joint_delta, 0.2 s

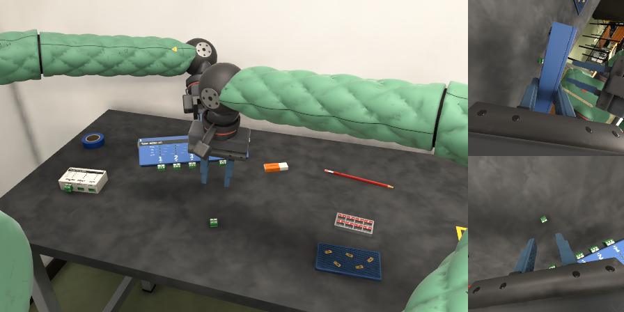R joints 121 38 -104 118 112 -76 66, 642 -44 132, 7 13 -99, -18 98 11, 36. L joints 117 25 -115 83 -21 93 -17, 746 15 144, -64 -29 -71, -64 -29 71, 28. Torso joints 452. Camera 14 -279 627, 80 25 -55, 29 -96 -1

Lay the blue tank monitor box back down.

R520544500518463576668540 L500499500498501502500472
